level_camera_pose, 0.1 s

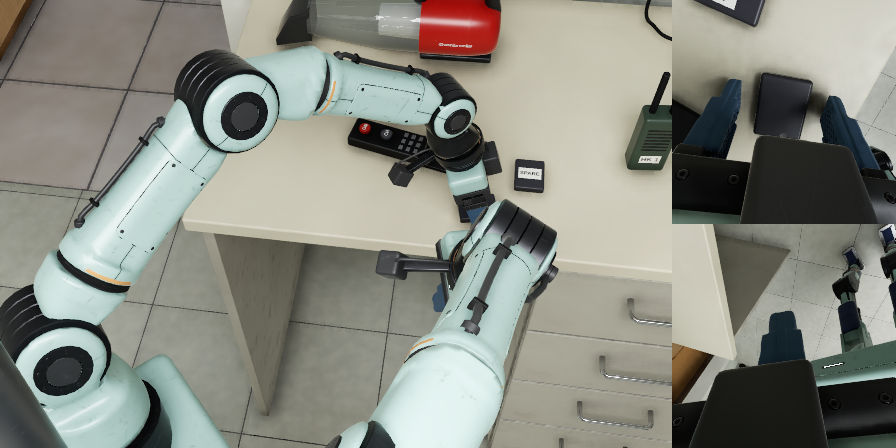R 87 822 458, -16 94 29, 11 31 -94, 0. L 164 994 716, 30 96 1, 5 -1 -100, 72. Camera 1013, -4 82 57, 100 5 0
R522705364484594529511531406000 L541748429530596501505499400072

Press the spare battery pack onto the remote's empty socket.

hold
